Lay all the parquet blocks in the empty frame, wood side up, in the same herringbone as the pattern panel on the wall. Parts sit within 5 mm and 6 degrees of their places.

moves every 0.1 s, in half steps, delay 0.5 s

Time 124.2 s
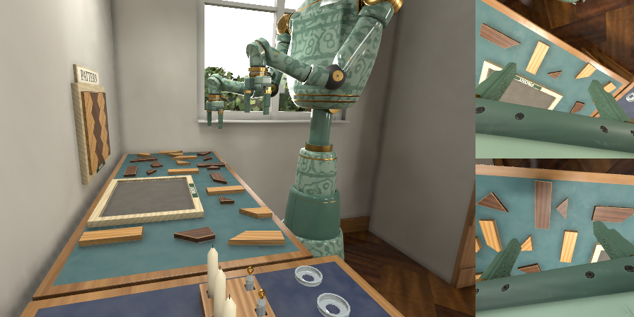C513 R472540590500600501553501415110e543489606 L518515500500600500554500416110e588481503

hold
L501500498
L504506488500502500500
L507516470500506497500e505500466
L512526448499510494500e509496442
L520532425500512493500e515492424
L528536401502514494500e525488408
L537534380502512494500e530480395
L548528358503508492500e536468387
L557518342503504492500e543456384
L566506331502500497500e551446388
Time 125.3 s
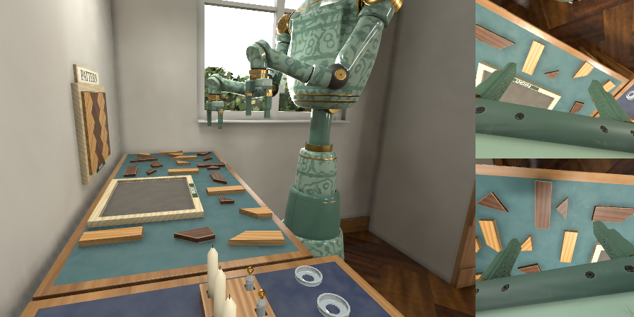C513 R472540590500600501553500415110e543489606 L519519494502600500550499413110e589481496

L571492328502494501500e557440395
L576478331502490504500e560436408
R502498501 L577468343501490506500e559436422
L572462359497488508500e556438437
L565462381496488509500e552446452
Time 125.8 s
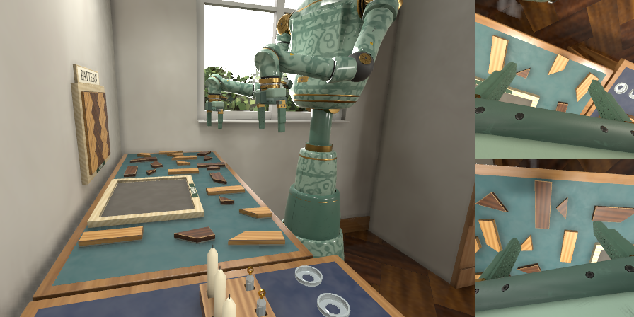C513 R472540590500600501553500415110e543489606 L528526465508600501542498409110e597474468

L554466410497490508500e541458466
L538474441496494505500e529472479
L520486470e516484489
L507496490
hold
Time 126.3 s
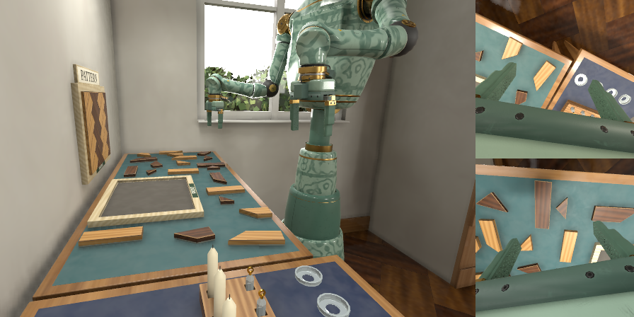C513 R472540590500600501553501415110e543489606 L549521417504600502549500413110e613457445

hold
L500498500500498500500
hold
R500500500502498501500
R497500500506492502500 L500500503
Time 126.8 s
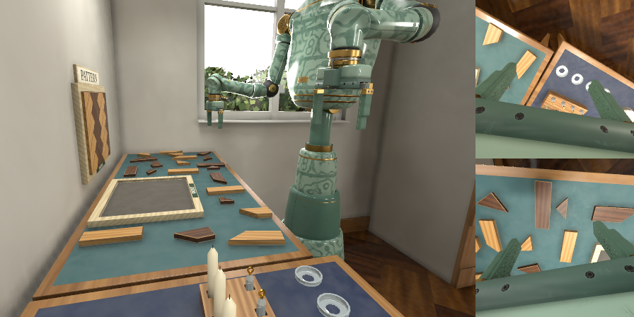C513 R472540590500600501553501415110e543489606 L558515402500600500553500415110e619450440

R496500499510484503500
R492498501514478505500
R492498501518472506500e496498495
R487496500524466505500
R484492498528458506500
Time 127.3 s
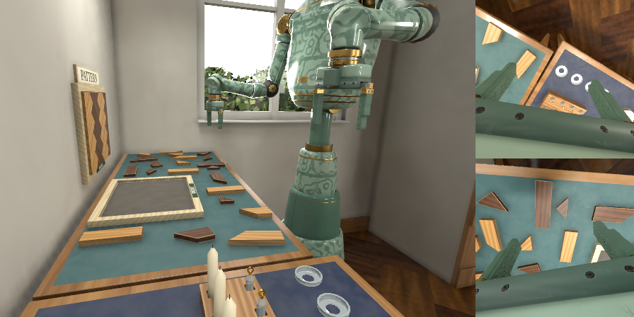C513 R472540590499600502554502416110e543489606 L558515402500600500554500416110e619450440

R480488497533452510500e496498492 L500500500
R474482495538446509500e498498489
R470476490546440510500e494498491
R467468485550434510500e494498495
R463458476557430511500e494498495
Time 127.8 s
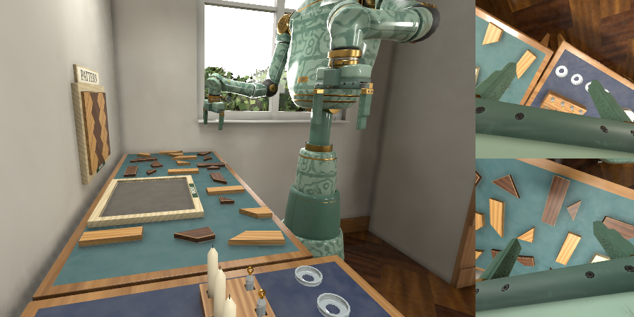C513 R469540590494599515571515431110e541489606 L558515402500600500554500416110e619450440

R461448468564426511500e492496494
R463440456572424512500
R465432443580422511500
R470430434591420509500e489498504
R475434431602418508500e485498516
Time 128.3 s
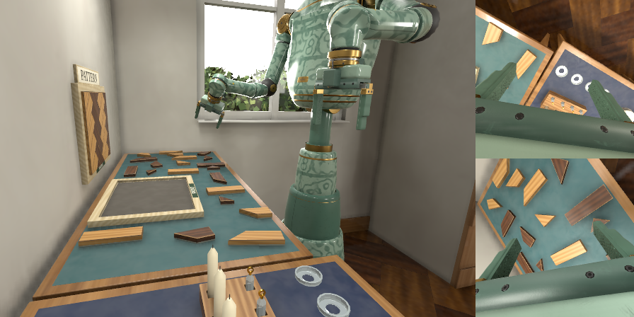C513 R461533587466583544591540495110e540488604 L558515402500600500554500416110e619450440

R485446431616420506500e481496528
R497462432628426507500e479494537
R508474430640430514500e476492545
R516466429647432534500e471488558
R517444435628436563500
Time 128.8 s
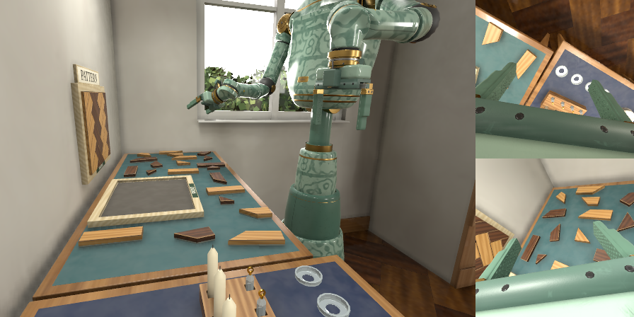C513 R452518574427544551565523573110e538487603 L558516402500600500554500416110e619450440

R522430444593438576500
R532436451564436574500e458470561
R546458457555434567500e462468559
R561488463558432559500e464464558
R571514473565436560500e463460555
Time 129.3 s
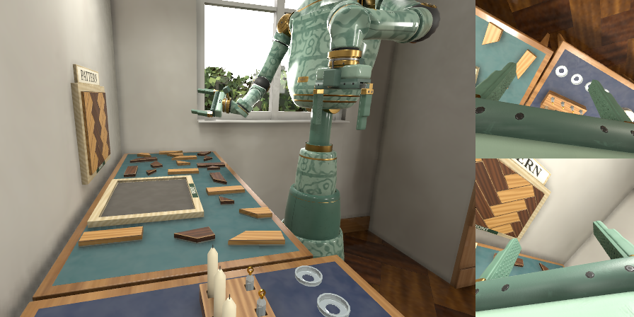C513 R453506554401488508514425565110e532485613 L558515402500600500554500416110e619450440

R578536484569444565500e465458546
R581550496570450573500e464456541
R578556507566454585500e466456535
R573564520560454596500e467456527
R566572533553452606500e469458521
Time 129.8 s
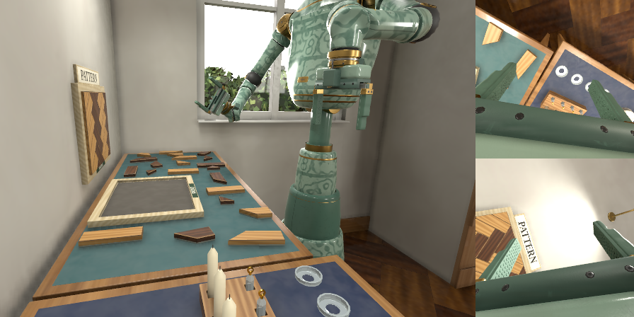C513 R466496540449453428549415521110e522478629 L558515402500600500554500416110e619450440

R560572541540446616500e469460514
R555566540523436628500e468464506
R551556536505428632500e470468497
R543548533493420625500e473472489
R530542533483416615500e475474486
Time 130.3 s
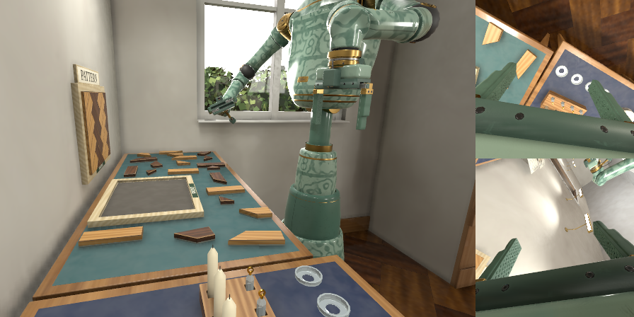C513 R485510541506488401590457511110e513467639 L558515402500600500554500416110e619450440

R519538535478414604500
R507536540478412599500
R496534542478410591500
R484532543478408581500
R477530543481408574500
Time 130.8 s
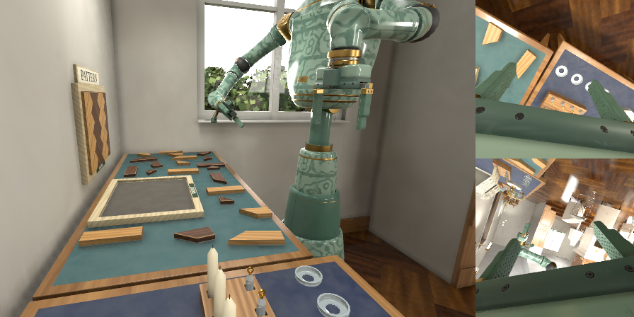C513 R499527552546538420559554560110e506458640 L558515402500600500554500416110e619450440

R470526543483410568500
R463520542485410562500
R458514538488412556500
R455510536491416548500
R454506530493420542500
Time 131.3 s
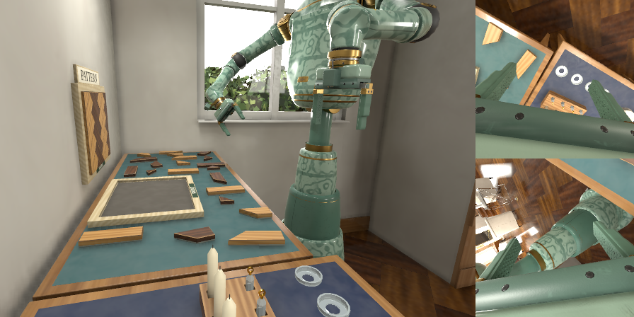C513 R499538564551573455437567539110e501452638 L558515402500600500554500416110e619450440

R454502528495424539500
R455500523498430536500
R457498520501436531500
R461496518502442527500
R463494515503448522500
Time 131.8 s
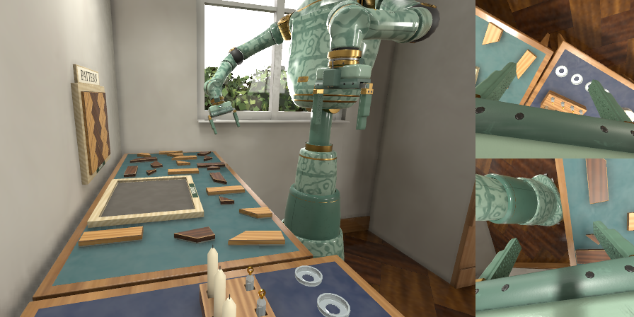C513 R489542574535591479409528470110e497447636 L558515402500600500554500416110e619450440

R467492513504456518500e497494500
R473492509503464515500
R478494509503470512500
R484494505503476510500
R488496503502484507500
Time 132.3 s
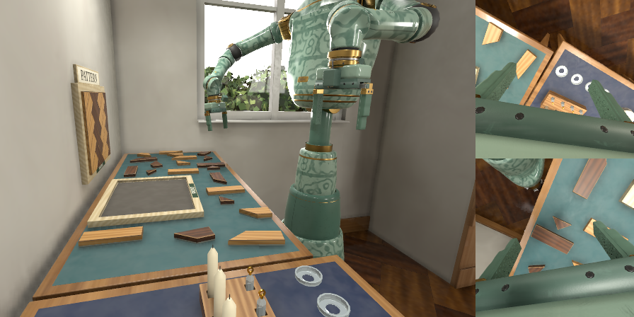C513 R476542580512599494445502416110e494442634 L558515402500600500554500416110e619450440

R493498502502490504500
R497498500500496503500
hold
hold
hold
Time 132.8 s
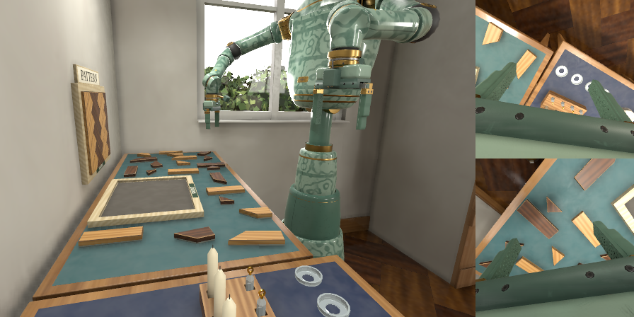C513 R470540583502600499472500404110e493440634 L558515402500600500554500416110e619450440

hold
L500498500
Re501504506 Le504506498
hold
Re500506507 Le505510496
R500496500
Re500510507 Le505512496
Re498510509 Le506514495
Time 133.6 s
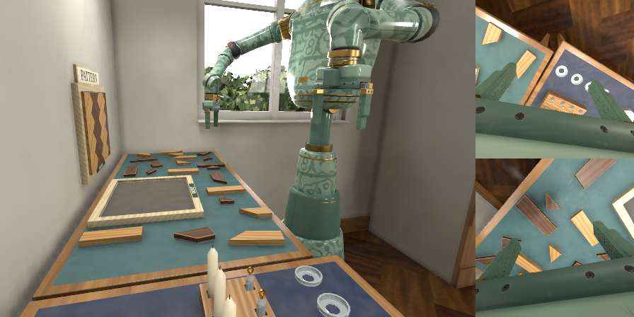C513 R469540583500600500475500403110e493440634 L558515402500600500554500416110e619450440

Re497512510 Le506518495
Re497512510 L500496500e506516495
Re500514510 Le506518495
Re499514512 Le505520494
Re499516512 Le506520492
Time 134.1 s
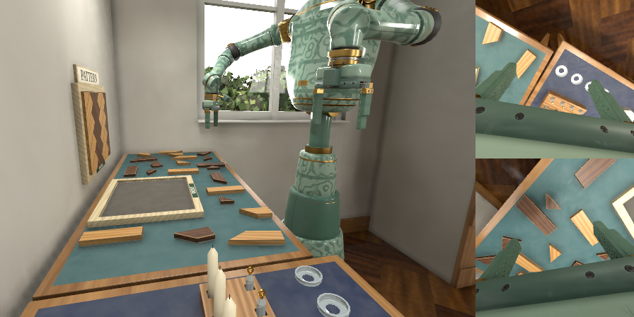C513 R469540583500600500475500403110e493441636 L558515402500600500554500416110e620452439

Re499518512 Le506520492
Re500518513 Le506522492
Re500520513 Le503524492
R502498501e500522513 L500498500e503524492
Re500520513 Le503524492
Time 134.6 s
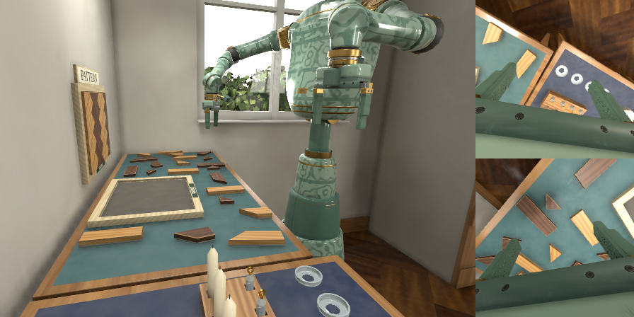C513 R469540583500600500475500403110e493445639 L558515402500600500554500416110e622457437

Re499522512 Le503524492
Re499524512 Le502524491
Re500526510 Le502524491
Re502526511 Le502524491
Re500526510 Le500524493
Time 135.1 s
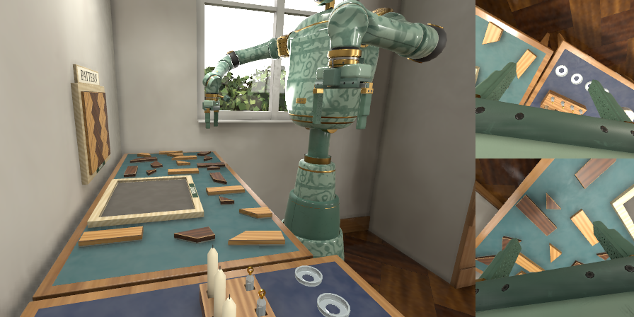C513 R469540583500600500475500403110e492450642 L558515402500600500554500416110e623463435

Re500524510 Le499524492
Re500526510 L500498500500500500500e499524492
R502500501e500528510 L500500500e499524492
Re500530510 Le499524492
R502498501500498500500e501530508 Le499522492
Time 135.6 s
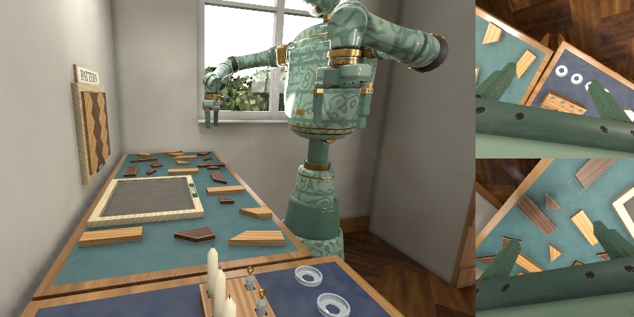C513 R469540583500600500475500403110e492456645 L558515402500600500554500416110e623470433

Re500530507 Le496522492
Re498528506 Le496522492
Re499530504 Le496522492
Re499530504 Le496520492
Re499530504 Le496520492
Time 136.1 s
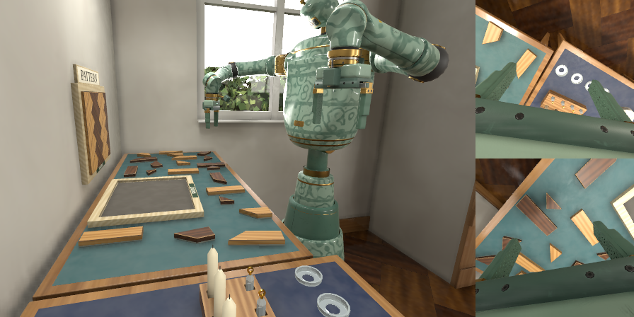C513 R469540583500600500475500403110e493464648 L558515402500600500554500416110e623476430

R500502503e498532503 L500500500e496520492
Re498534503 Le496520492
Re496534502 Le495520494
Re497530500 Le495516494
Re496524499 Le496514495
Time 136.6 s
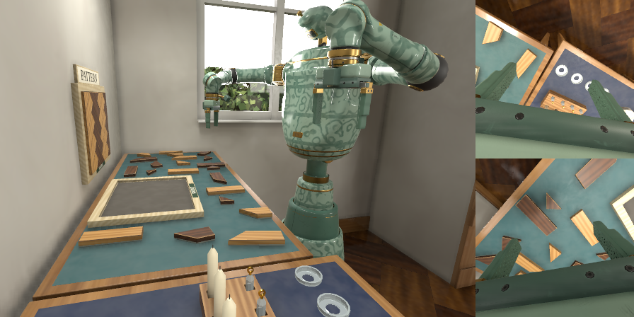C513 R469540583500600500475500403110e493472650 L558515402500600500554500416110e622482428

Re496522499 Le496512495
Re496522499 Le495512496
Re496520499 L500500500e497510498
R502502501e497516498 L500500500e497508498
Re497514498 Le500506497
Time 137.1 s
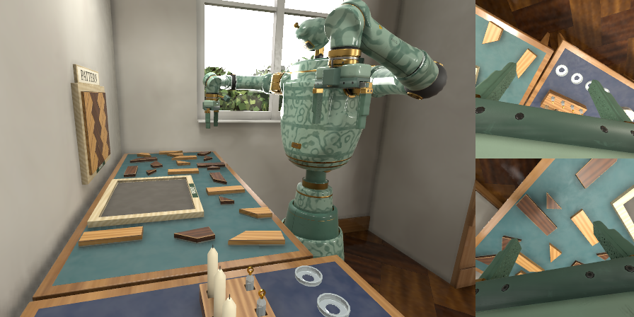C513 R469540583500600499475499403110e492480652 L558515402500600500554500416110e621487426

hold
Re497512498 Le498506499
L502500501
Re498508499 Le498506499
R500500500
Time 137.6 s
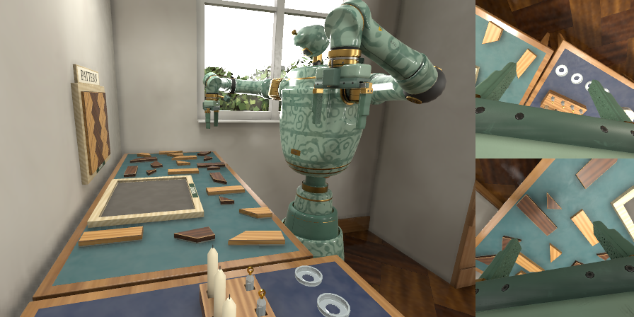C513 R469540583500600499475500403110e492486652 L558515402500600500554500416110e620490425

hold
hold
hold
R500502500 L500502500
R500512500e495518496 L498512499e506498499
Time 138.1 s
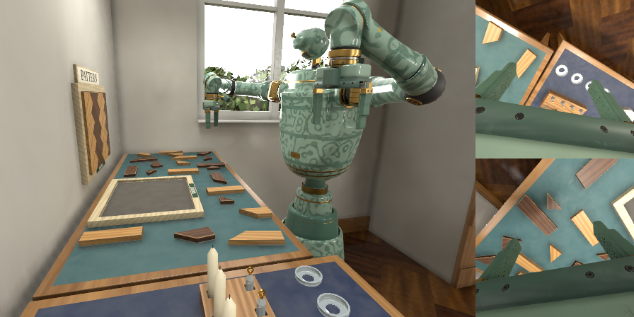C513 R469540583500600499475500403110e491488652 L558515403500600500554500416110e620491425

R500526500503500500500e492540497 L498528499e510502497
R500542500e491554498 L498542499e511518496
R498552499e493560500 L498550499e506530495
R500550500e494556501 L500550500e506534495
R502540501e496544502 L502538501500500500500e504530495
R500536503e496542502 L502536501e502532494
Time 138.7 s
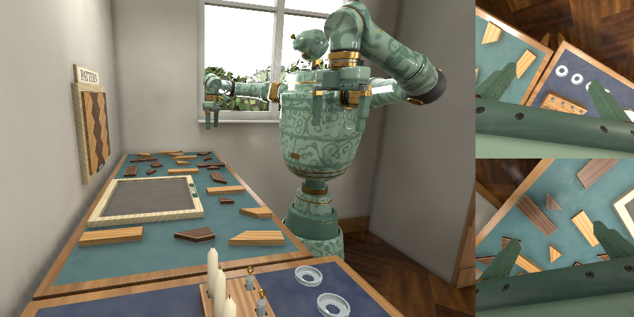C513 R469542583500600500475500403110e491490652 L558517402500600500554500416110e620491424

R499540502e494548501 L500540500e502536494
R500542500e494552501 L500542500e502540494
R500536500e494546501 L502536501e502536494
R502536501e494544501 L502536501e502536494
R502540501e494550501 L502540501e502540494
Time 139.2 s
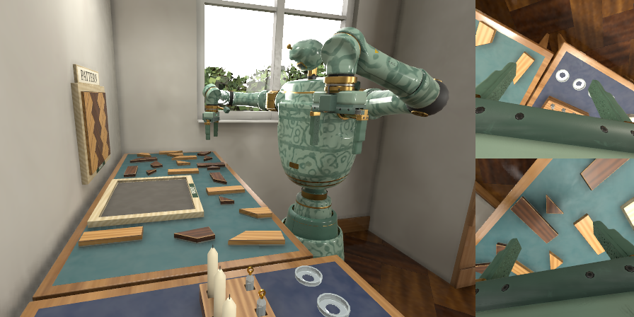C513 R469554582500600501475501403110e489504652 L558529402500600500554500416110e622498423

R502536501e496550502 L502534501e502538494
R503522502e496540502 L504520501e501530496
R503506502499500502500e497524500 L503504502e501516498
hold
L502498501
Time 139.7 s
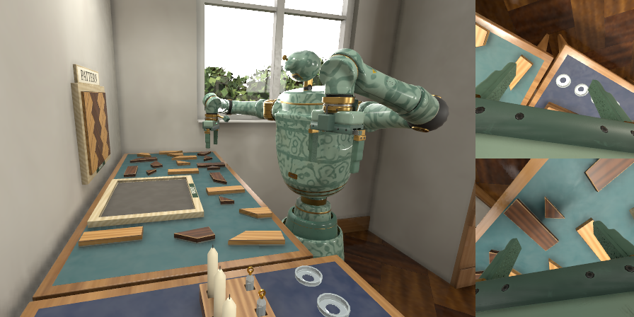C513 R469565583500600500475501403110e488516652 L558541402500600500554500416110e623508422

L502502501500500500500
L500502500
R500508500500494500460
R502530501500468500460
R505554504500442500460 L502500501
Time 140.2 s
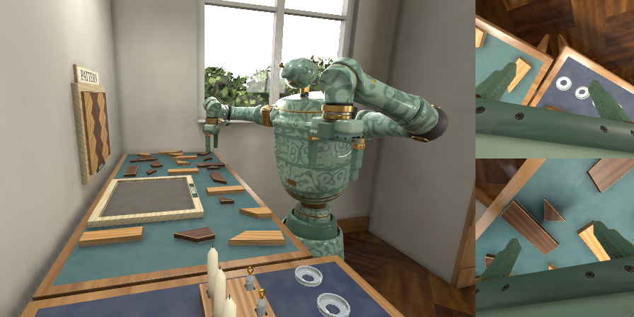C513 R469569583500600500475500403110e487525652 L558544402500600500554500416110e623514421

R504564505501430498468
R504558505500434500500
R503534502500460500500
hold
R500500500
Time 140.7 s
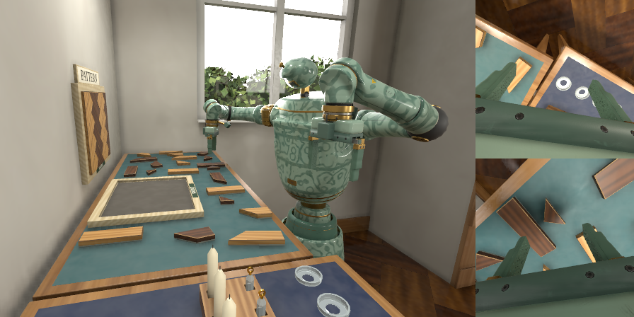C513 R469573583500600500491500400070e487525653 L558544402500600500554500416110e623514421

hold
hold
hold
R504522505500502500494
R506544512
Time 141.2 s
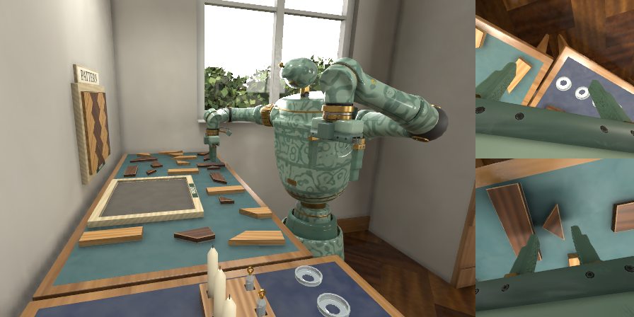C513 R470583584501600500528500404049e488528653 L558544402500600500554500416110e623514421

R504544511499502502500
R502534504
R503518500
hold
R500500500
hold
R500500500500500500460
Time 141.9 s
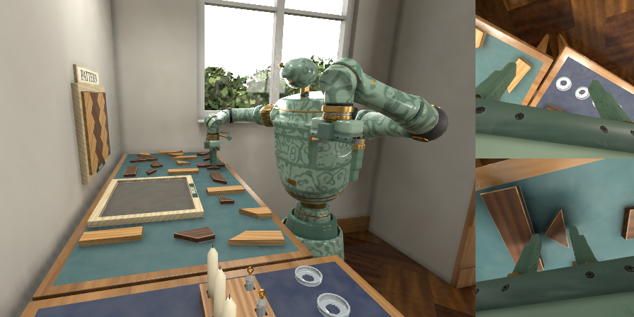C513 R471589585501600501527500404043e490529655 L558544402500600500554500416110e623514421

R500498500500500500460
R502498501500500500490
R502500501500500500490
R502494501500500500490
R500468500
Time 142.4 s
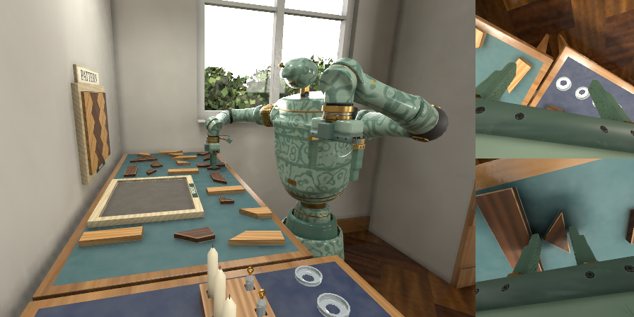C513 R471593585500600500527500404039e490529655 L558544402500600500554500416110e623514421

R500442500
R502442501
R502456501
R500478500
R500492500
hold
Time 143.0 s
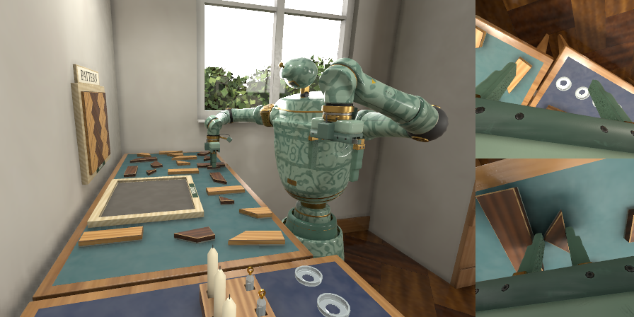C513 R471590585500600500527500404033e490529655 L558544402500600500554500416110e623514421

hold
hold
B502498503
B505494509
B509489515
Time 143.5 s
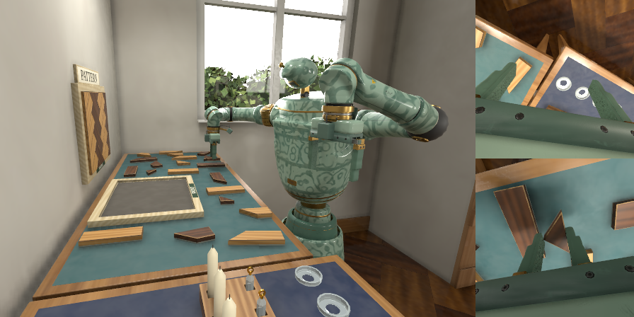C513 R471580585500600500527500404033e490527655 L558544402500600500554500416110e623514421

B513485521
B517481526
B520478531
B523476534
B525474538
B526472540
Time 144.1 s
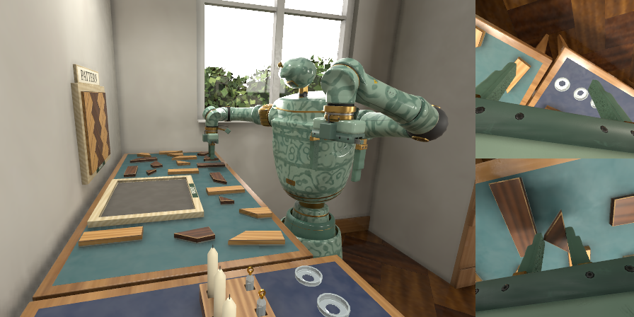C513 R468580583500600500529500404033e485527653 L559544402500600500555500417110e624514422

B526471541
B526471541
B526471541
B526472540
B524474537
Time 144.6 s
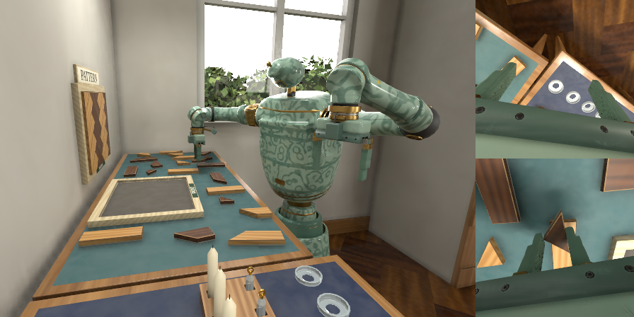C513 R450580571500600500540500408033e459527643 L562544402500600500565500424110e624514430

B521477533
R502498501499500502500 B518480529
B516483524
B512486519
B508491513
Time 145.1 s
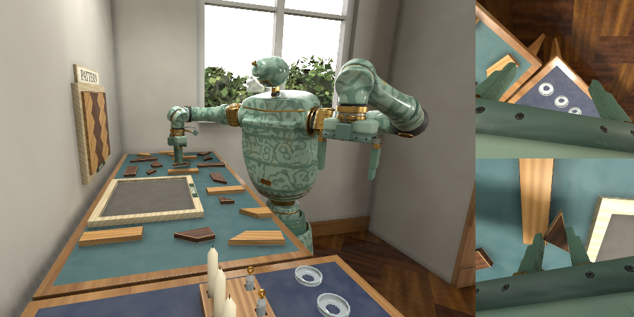C513 R430580553500600500554500416033e428527625 L567544403500600500576500435110e624514440

B504496507
hold
hold
hold
hold
